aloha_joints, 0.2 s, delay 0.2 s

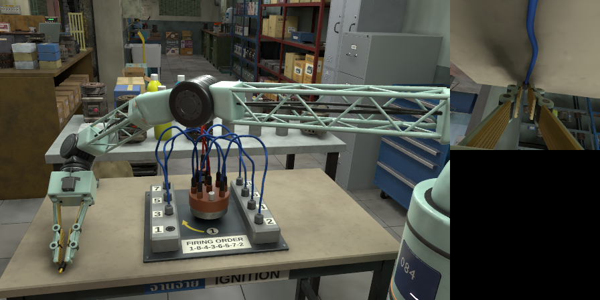R joints 32 89 33 44 93 47, 944 -301 30, 2 81 -58, -100 2 0, 14. Torso joints 238. Base. Camera 675 586 655, -17 -92 -35, -99 17 3
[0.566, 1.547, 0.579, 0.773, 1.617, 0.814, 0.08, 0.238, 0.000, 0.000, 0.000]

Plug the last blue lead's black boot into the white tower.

[0.570, 1.475, 0.681, 0.767, 1.595, 0.790, 0.00, 0.239, 0.000, 0.000, 0.000]
